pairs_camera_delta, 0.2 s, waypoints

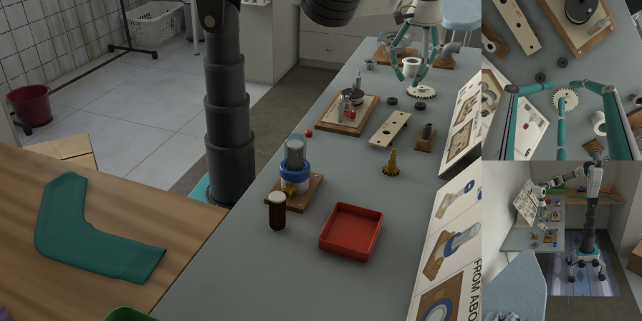R 442 -211 1158, 4 83 56, 6 -56 82, 36, tips 0 -24 199, 21 12 199, -22 12 200. Base. Camera 1377, -5 -83 -56

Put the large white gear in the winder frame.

position x=+36 y=-10 z=+24 rotation rx=+0.0 ry=-1.0 rz=-1.4 grip=-1 thumb thumb_x=+0 thumb_y=+0 thumb_z=+0 index index_x=+0 index_y=+0 index_z=+0 middle middle_x=+0 middle_y=-1 middle_z=+0 | base forward=+0 left=+0 turn_left=+0.0
